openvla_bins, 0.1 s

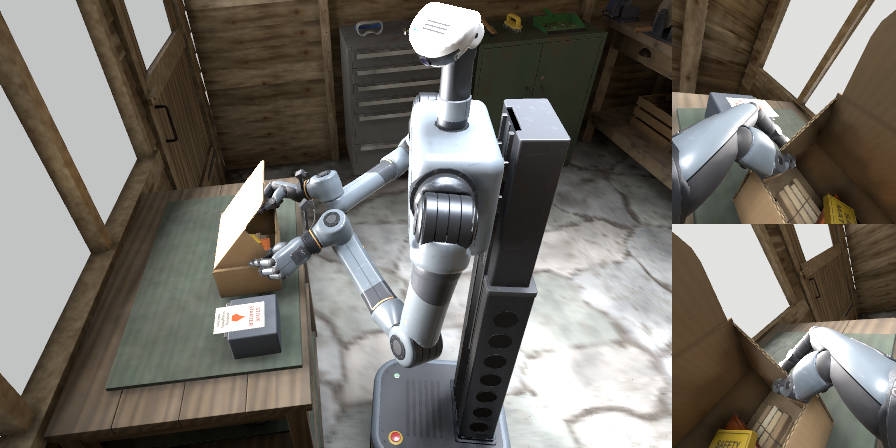R -227 -48 1337, -76 65 -3, -48 -53 70, 0, tips 16 33 124, 24 50 125, 6 45 64, -14 42 56. L -200 100 1151, -84 22 50, 28 -60 75, 0, tips 17 -34 124, 24 -51 125, 6 -45 63, -14 -43 56. Base. Camera 893, -7 -78 -62

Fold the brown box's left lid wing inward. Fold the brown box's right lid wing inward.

129 127 127 128 128 128 1 127 122 130 129 133 130 128 128 128 128 128 128 128 128 128 128 128 128 0 129 122 126 127 134 125 128 128 129 128 128 129 128 128 128
